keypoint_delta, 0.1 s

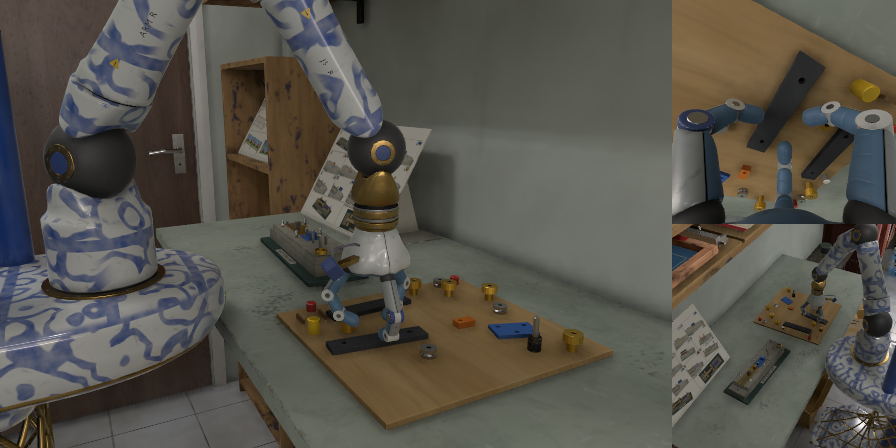R 52 322 697, 0 100 5, -33 -4 94, 46, tips 0 -33 134, 26 16 132, -25 16 132. Base. Camera 351, 0 24 97, 100 1 0

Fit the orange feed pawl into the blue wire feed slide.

R500483500500500500500500500t500501499i501499501m500501500
